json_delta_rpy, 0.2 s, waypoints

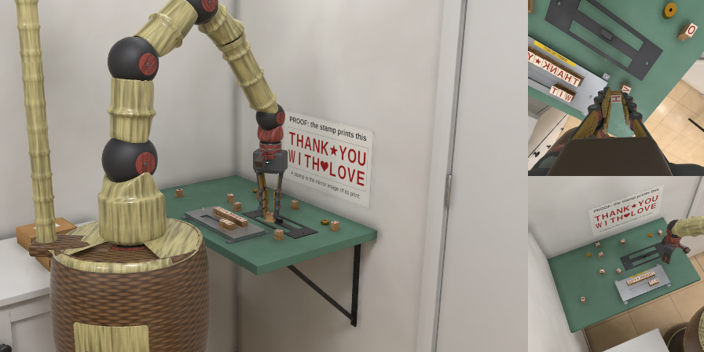R 399 -309 87, -1 -1 -100, -26 -97 1, 21. Camera -1448 -416 723, 96 7 -28, 7 -100 1

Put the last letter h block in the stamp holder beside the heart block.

{"arm": {"position": {"x": 23.8, "y": 60.1, "z": -0.8}, "rotation": {"roll": 1.1, "pitch": -0.3, "yaw": 21.1}, "grip": 0.08}}
